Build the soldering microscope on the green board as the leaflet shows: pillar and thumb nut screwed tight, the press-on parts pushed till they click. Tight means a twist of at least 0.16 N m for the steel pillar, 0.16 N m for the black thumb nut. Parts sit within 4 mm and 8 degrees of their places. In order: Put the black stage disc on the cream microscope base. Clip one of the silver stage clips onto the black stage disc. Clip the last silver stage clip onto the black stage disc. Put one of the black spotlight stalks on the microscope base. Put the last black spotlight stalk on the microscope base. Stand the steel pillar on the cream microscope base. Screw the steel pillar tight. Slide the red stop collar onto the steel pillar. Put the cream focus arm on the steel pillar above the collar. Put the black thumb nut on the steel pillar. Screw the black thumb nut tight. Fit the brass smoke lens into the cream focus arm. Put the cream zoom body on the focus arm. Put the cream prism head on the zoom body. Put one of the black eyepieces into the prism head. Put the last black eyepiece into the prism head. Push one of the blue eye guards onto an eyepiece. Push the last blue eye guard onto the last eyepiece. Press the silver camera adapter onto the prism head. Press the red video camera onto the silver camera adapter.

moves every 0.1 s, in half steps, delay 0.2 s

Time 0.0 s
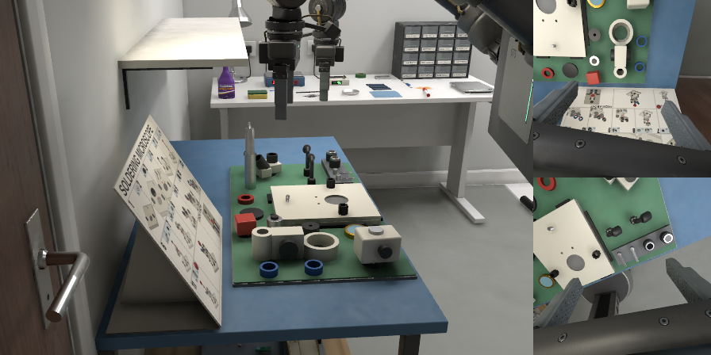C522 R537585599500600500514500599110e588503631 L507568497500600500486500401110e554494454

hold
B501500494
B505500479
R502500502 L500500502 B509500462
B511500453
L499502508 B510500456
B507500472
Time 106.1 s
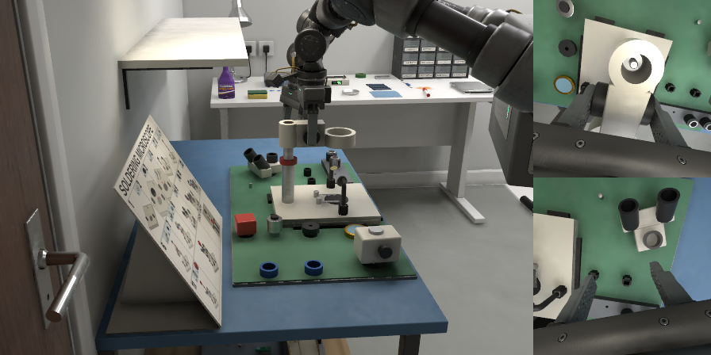C522 R515615607484598493458500591071e581523633 L524602555500600500494500600066e542514497

L500518500
hold
hold
L500498500
hold
L500500500500500500510
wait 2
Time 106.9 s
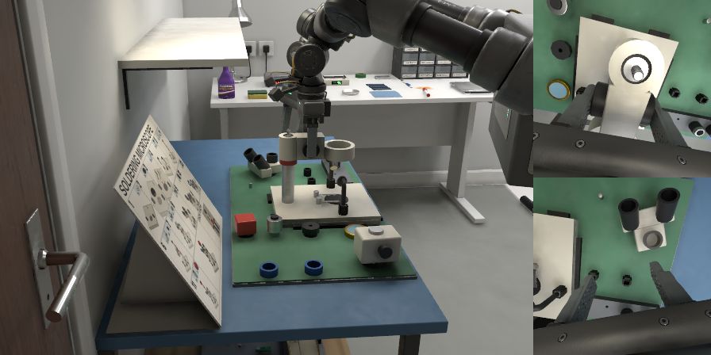C522 R516615607484598493458500591071e581523633 L524609555500600500494500600066e540519497

hold
hold
hold
L502486500
L502460500
L500436500
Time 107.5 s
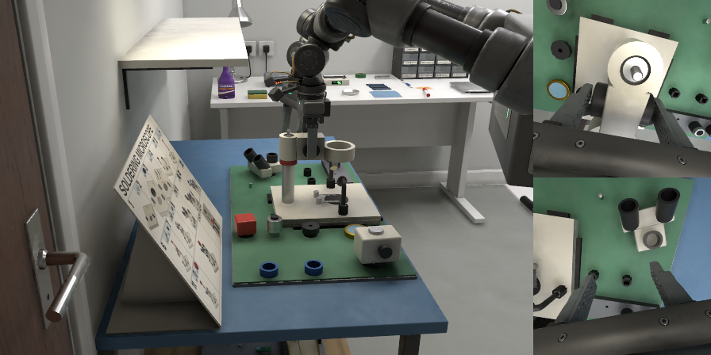C522 R516615607484598493458500591071e581523633 L524609555500600500494500600076e540519498

L500426498
L501426494500492500500
L500424486500478500500
R500500500 L500430470500466498500e510454469
L498440451500460498500e504450452
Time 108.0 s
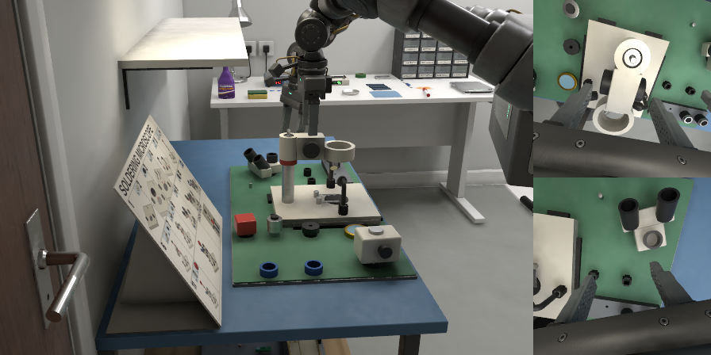C522 R516615607484598493458500591071e581523633 L524593555499600500490500600076e543511496

L498460435500460500500e493458437
L499478425500460500500e481474425
L499502421500460500478e475488423
L497520423500460498500e476494427
L498538431498460498500e475508437
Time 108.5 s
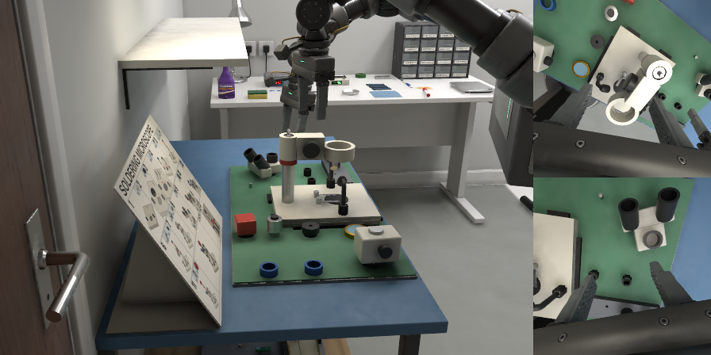C522 R516615607484598493458500591071e581523633 L524583541499600500459499591076e543501484

L499550441498460500500e470524448
L500564450498460500500e465538456
L499570460500460500500
L500574468500460500500
L499578476500458500500
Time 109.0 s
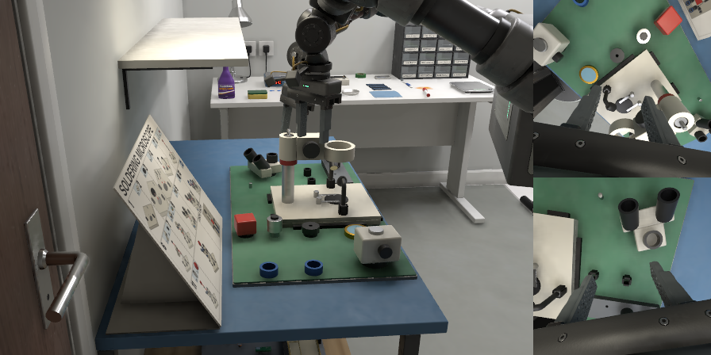C522 R516615607484598493458500591071e581523633 L523594526500600500431500572054e535504469

L500580482500460500500
L499580488500460500500
L501580492500460500500
L501580494500460500500e481558506
L500576498500460500500e485554508
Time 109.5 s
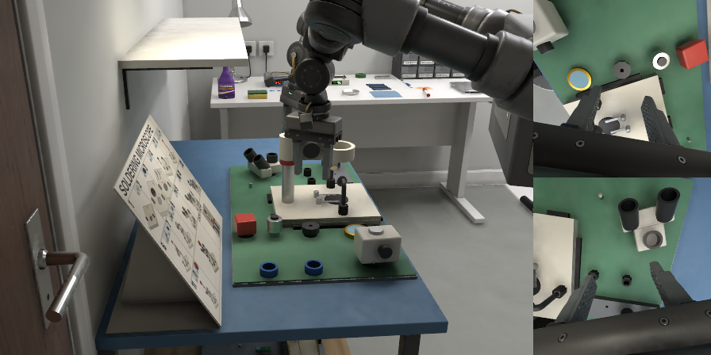C522 R516615607484598493458500591071e581523633 L523613521500600500410500544054e528518465

L500572500500460500500e487552509
L502564500500460500500
L502554500500460500500
L500546500502464500500
L500538502502472500500
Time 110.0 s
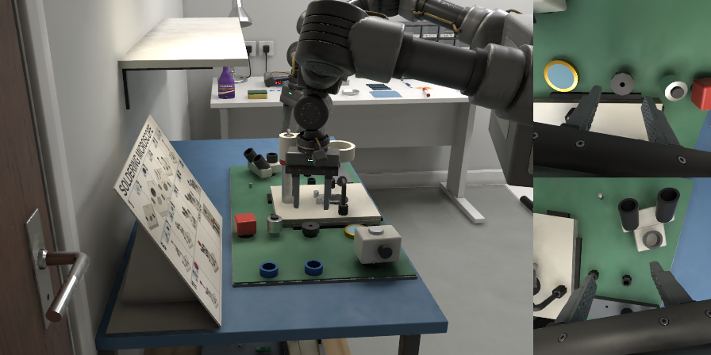C522 R516615607484598493458500591071e581523633 L523630521500600500401500512054e524532467

L500528500500482500500
hold
hold
hold
hold
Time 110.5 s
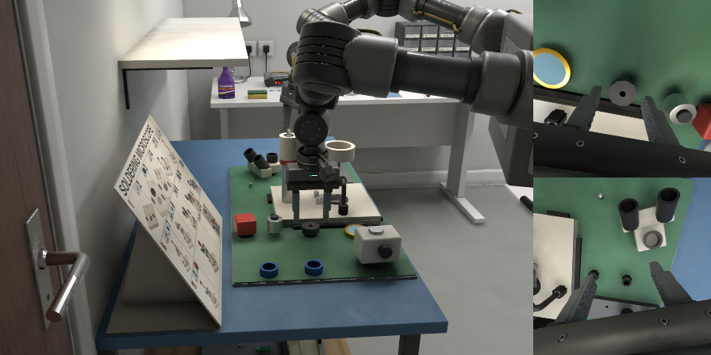C522 R516615607484598493458500591071e581523633 L523637521501600500400501494054e523539467

L500518500500502502500
L498534500
L500540500500502500500
L500532500
L500520500
hold
